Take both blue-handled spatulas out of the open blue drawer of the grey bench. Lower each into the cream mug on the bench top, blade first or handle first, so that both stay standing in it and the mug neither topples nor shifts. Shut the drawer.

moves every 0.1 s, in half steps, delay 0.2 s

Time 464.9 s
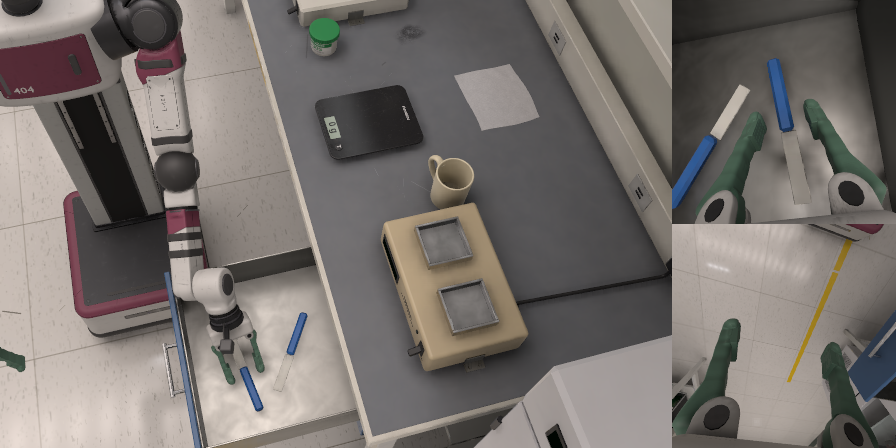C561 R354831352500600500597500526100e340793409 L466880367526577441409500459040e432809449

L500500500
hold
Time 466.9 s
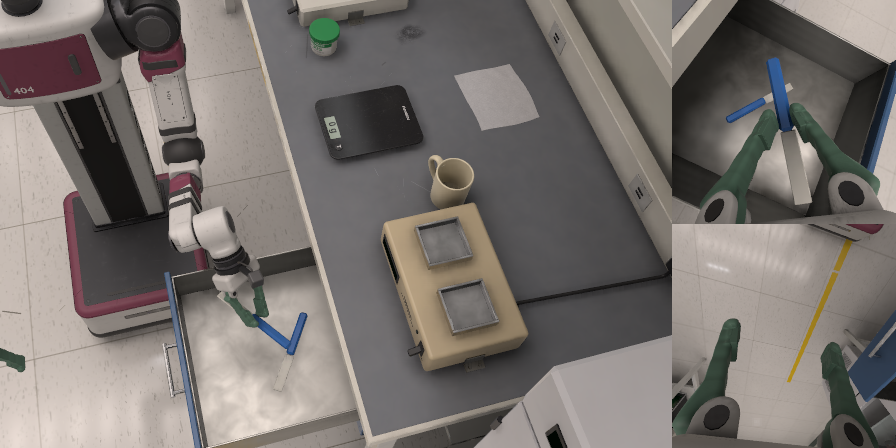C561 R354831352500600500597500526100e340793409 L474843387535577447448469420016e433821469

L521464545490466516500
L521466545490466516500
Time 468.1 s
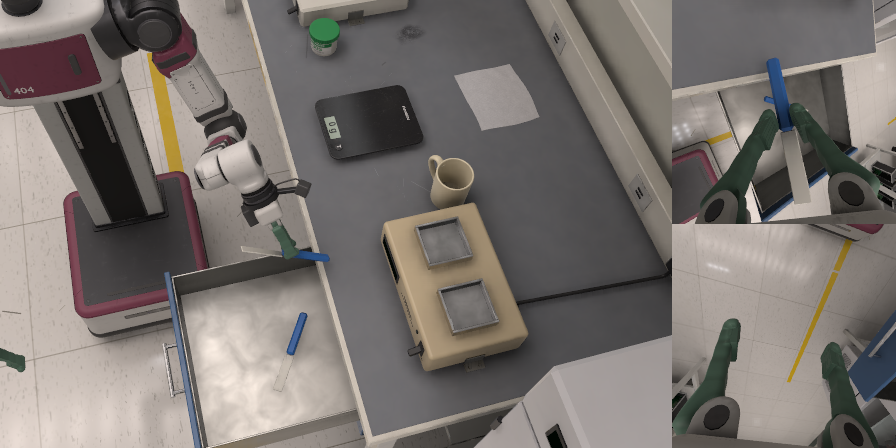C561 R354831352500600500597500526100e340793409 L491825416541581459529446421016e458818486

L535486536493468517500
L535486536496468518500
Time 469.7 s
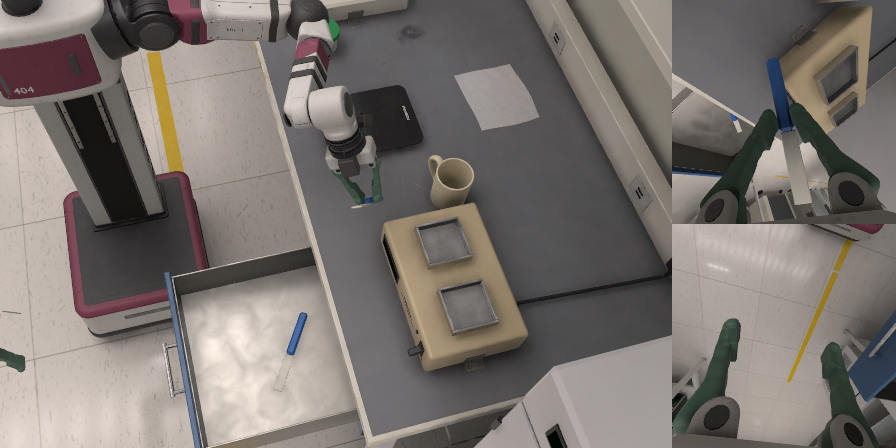C561 R354831352500600500597500526100e340793409 L530801431535588468593464505016e495761509

L577474518474476511500
L579478526476474510500
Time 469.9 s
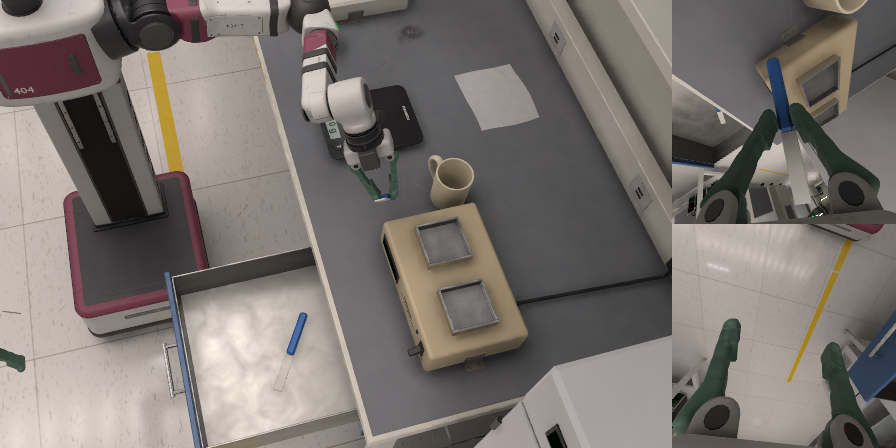C561 R354831352500600500597500526100e340793409 L538798432534586463594470517016e495755510

L579484535476474510500
L579488542475474509500
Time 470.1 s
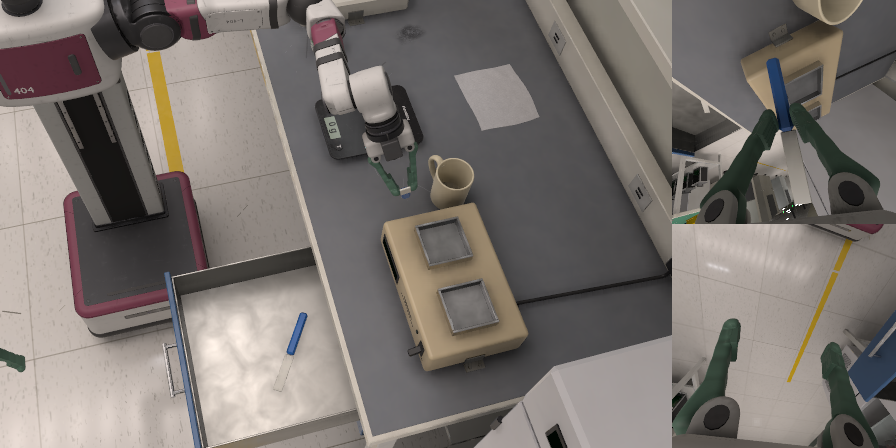C561 R354831352500600500597500526100e340793409 L547795434534584458593477528016e495752510

L575490549477474508500
L567492555480476506500
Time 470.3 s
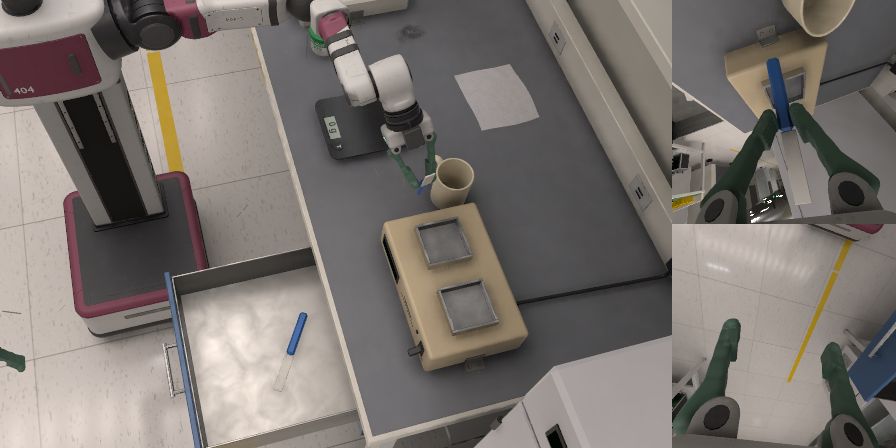C561 R354831352500600500597500526100e340793409 L556793438535581454590484539016e495751511

L555498553484478504500
L544500549487480505500
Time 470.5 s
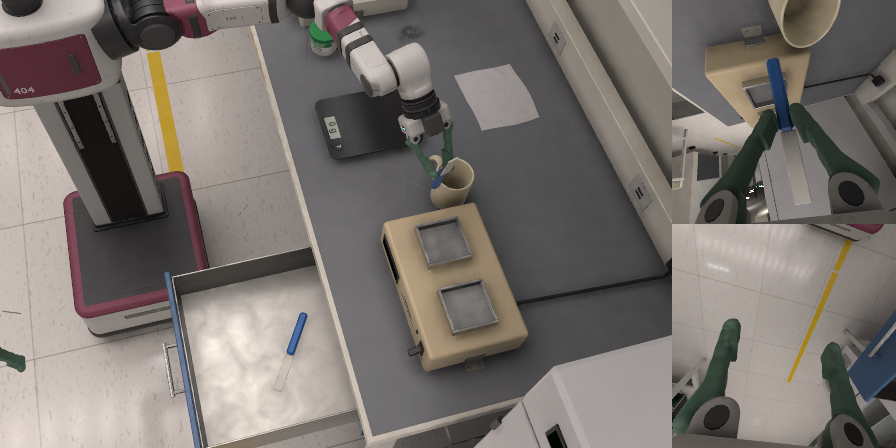C561 R354831352500600500597500526100e340793409 L564792444537578450587491549016e495750511

L533502541489482506500
L521502532493486504500
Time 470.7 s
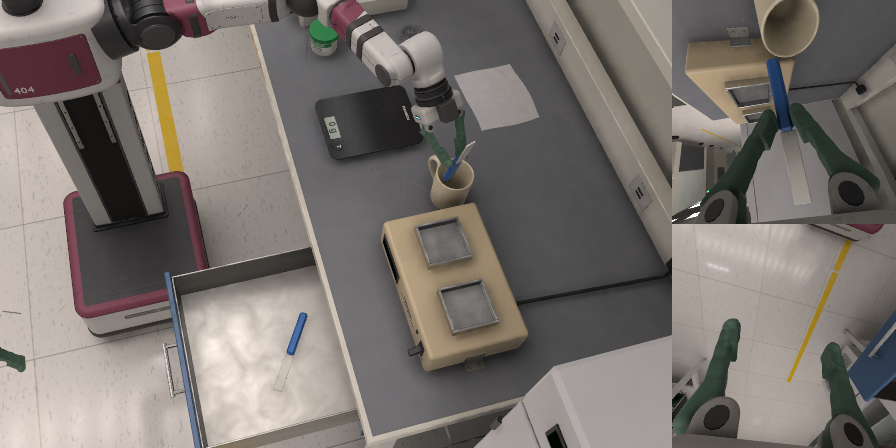C561 R354831352500600500597500526100e340793409 L570792450540576448582495556016e495750511

L512502519
hold
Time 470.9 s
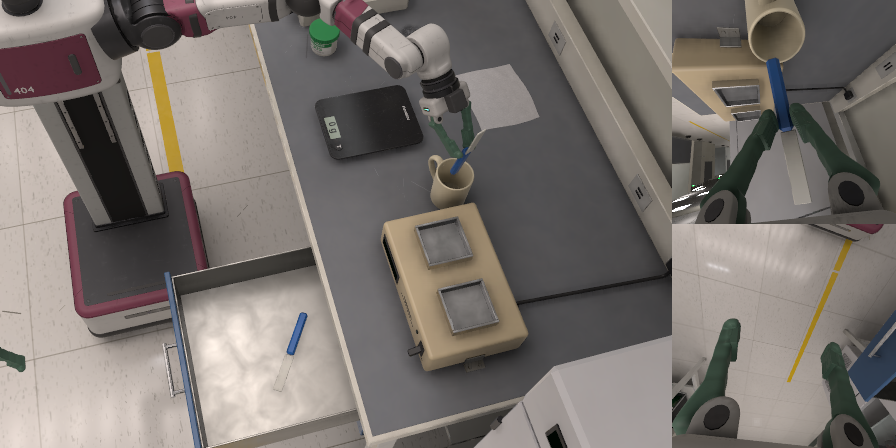C561 R354831352500600500597500526100e340793409 L573792454541575448579499562016e495750512

hold
L497500499
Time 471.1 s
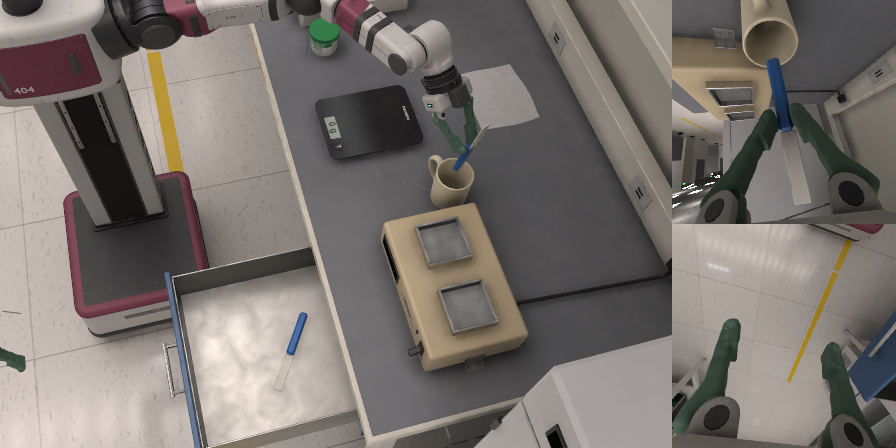C561 R354831352500600500597500526100e340793409 L574793456542574448578500563016e495750512

hold
hold
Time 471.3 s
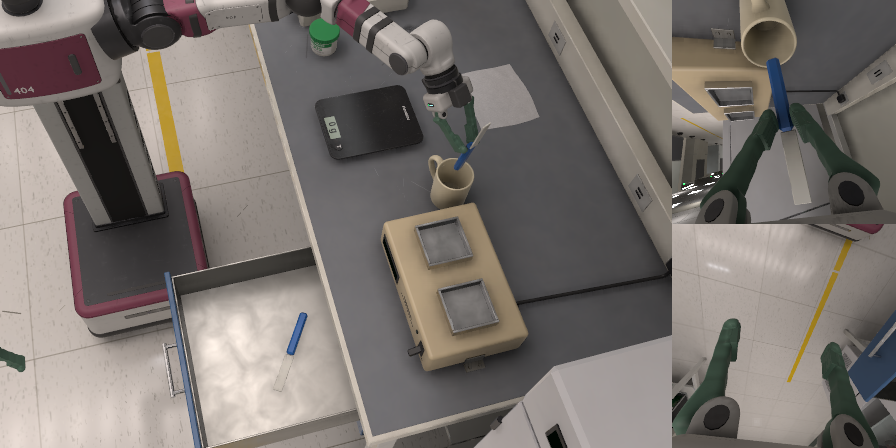C561 R354831352500600500597500526100e340793409 L574793455542574448578500563016e495750512

L500518500
L501538497
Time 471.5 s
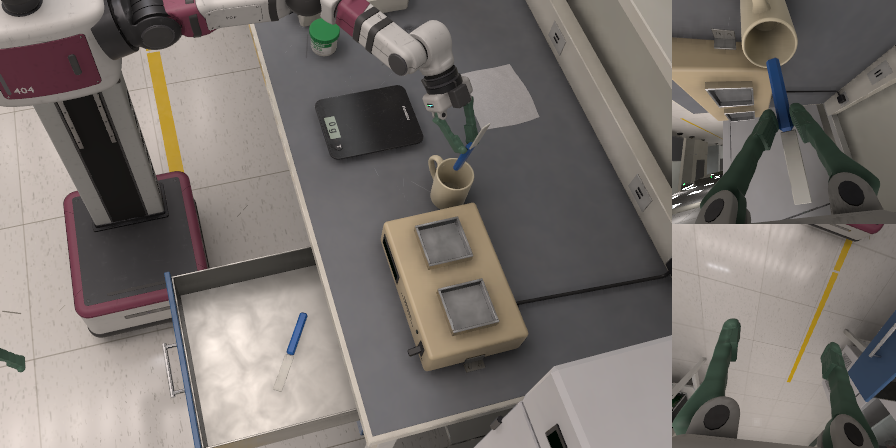C561 R354831352500600500597500526100e340793409 L574793455542575448578500563016e495750512

L501554497
L502562499
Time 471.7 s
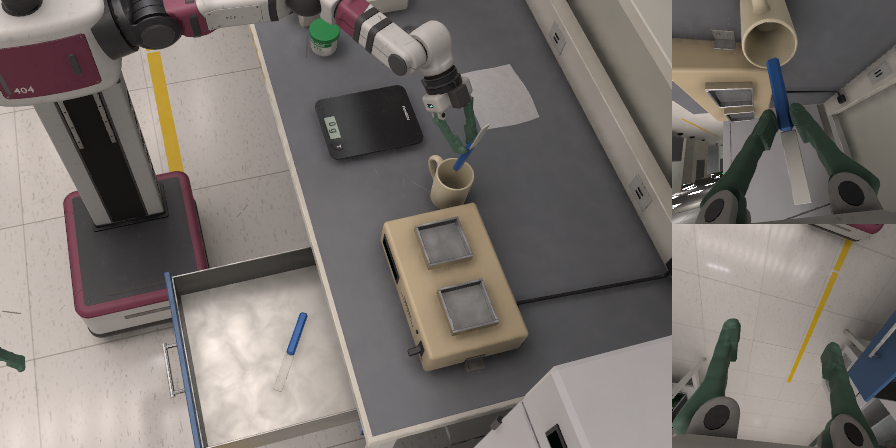C561 R354831352500600500597500526100e340793409 L574795455542575448578500563016e495753511

L502564499
L501560497
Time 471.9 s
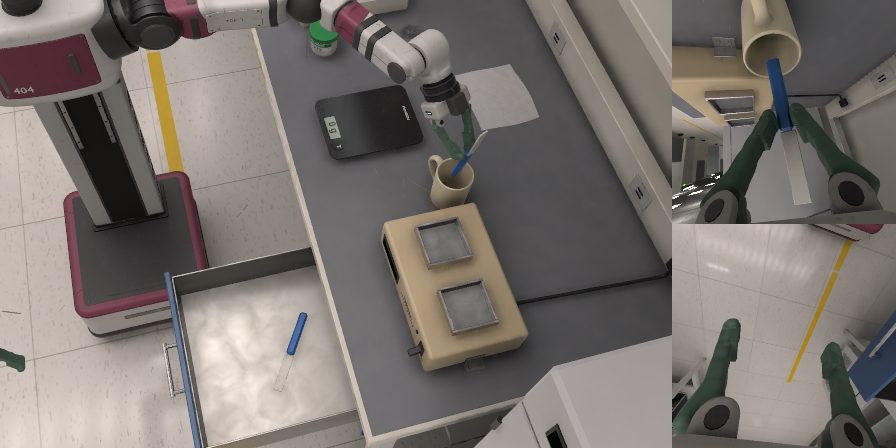C561 R354831352500600500597500526100e340793409 L574802455542575448578500563016e495758511

L501552497
L499544498
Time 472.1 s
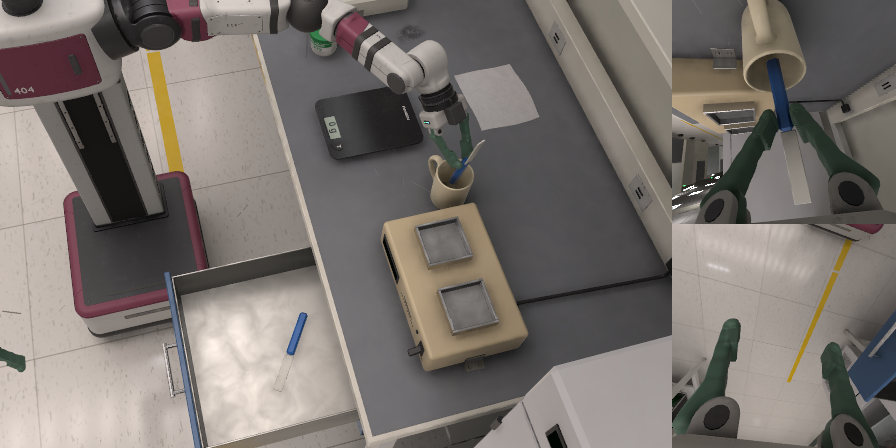C561 R354831352500600500597500526100e340793409 L574809455542575448578500563016e495764510

L500534500
L500524500500498500510
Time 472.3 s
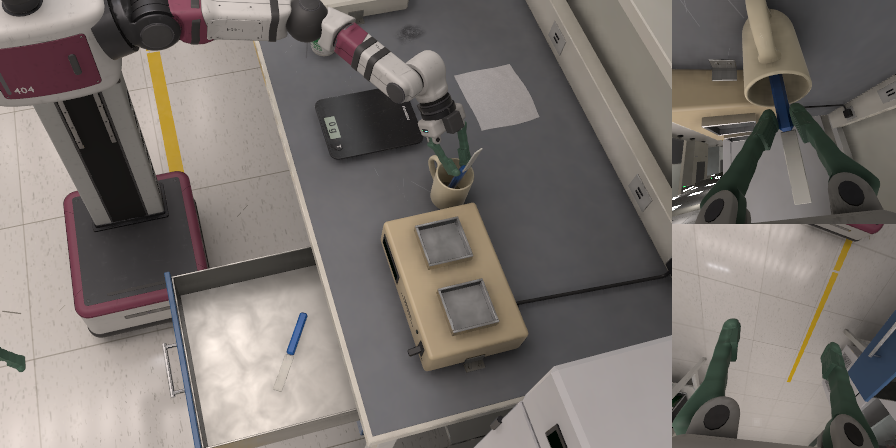C561 R354831352500600500597500526100e340793409 L575814455542574448578500563016e494768508

L500512500
L500504500
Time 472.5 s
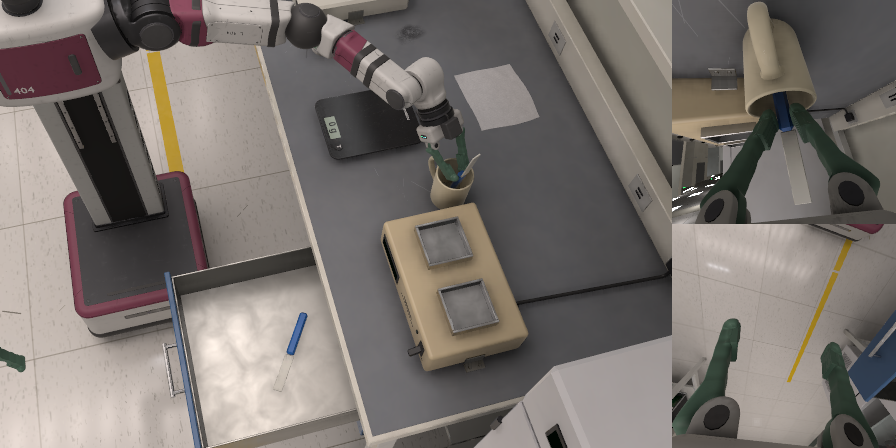C561 R354831352500600500597500526100e340793409 L575818455542575448578500563016e494770507

hold
hold
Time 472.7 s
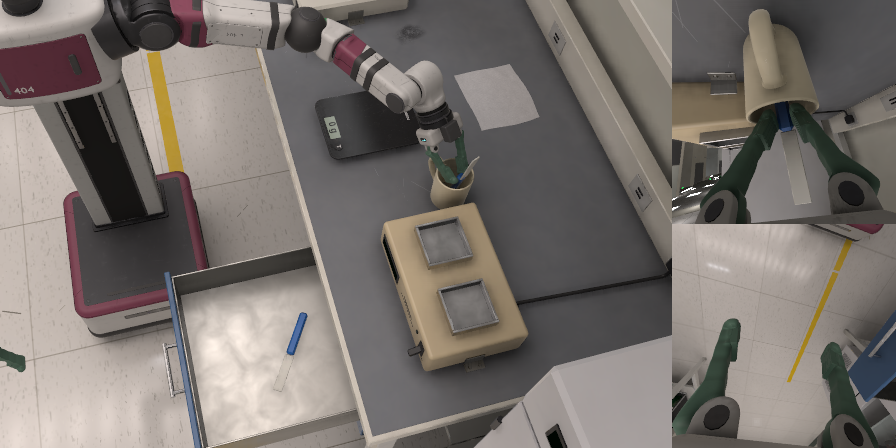C561 R354831352500600500597500526100e340793409 L575819454542574448577500563016e494770507

hold
hold
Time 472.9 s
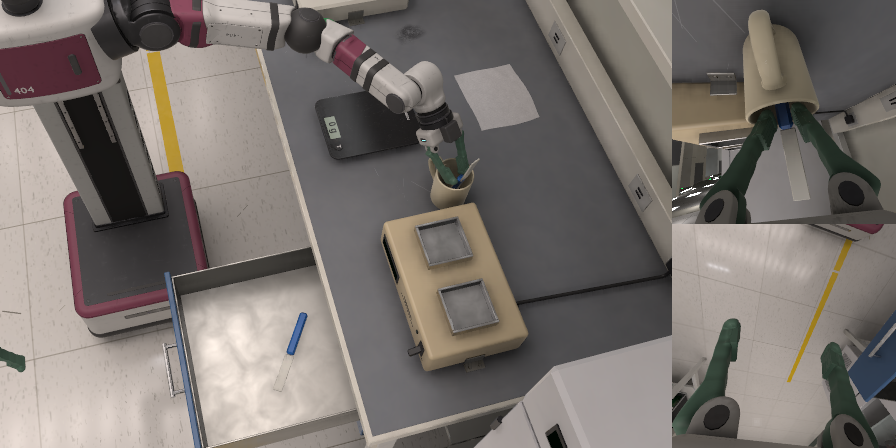C561 R354831352500600500597500526100e340793409 L575819454542574448577500563026e494770507

hold
hold
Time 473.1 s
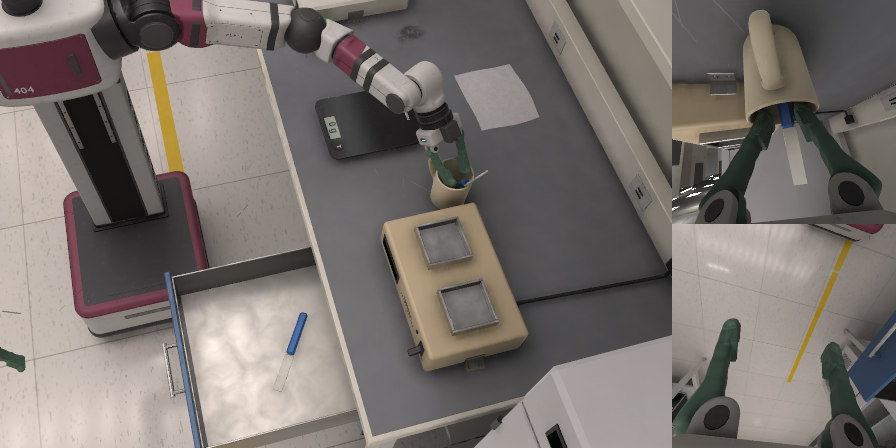C561 R354831352500600500597500526100e340793409 L575819454542575448577500563026e494770507

L490476516
L474456527
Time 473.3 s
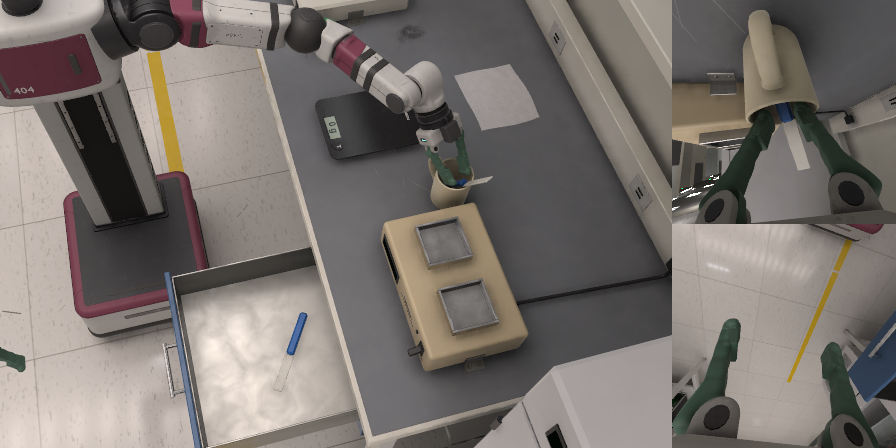C561 R354831352500600500597500526100e340793409 L575819454542575448577500563026e494770507

L449458515510504506500
L429472494522506511500
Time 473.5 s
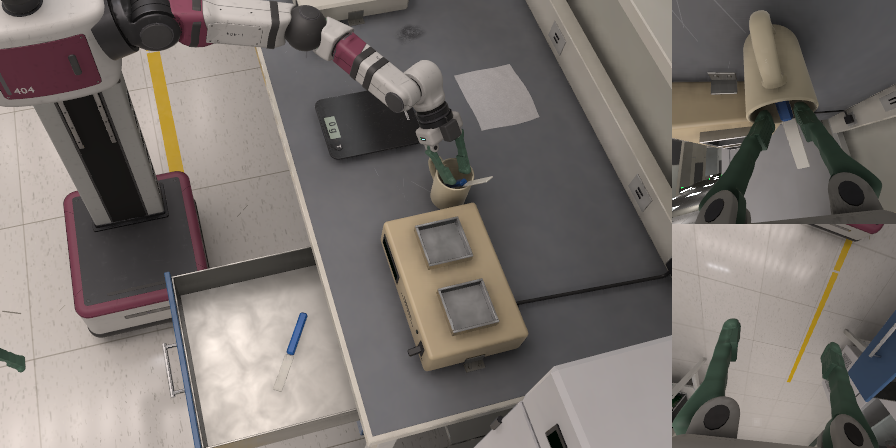C561 R354831352500600500597500526100e340793409 L574816456543574449577500564026e494763515

L414492470526508516500
L404514455524510517500
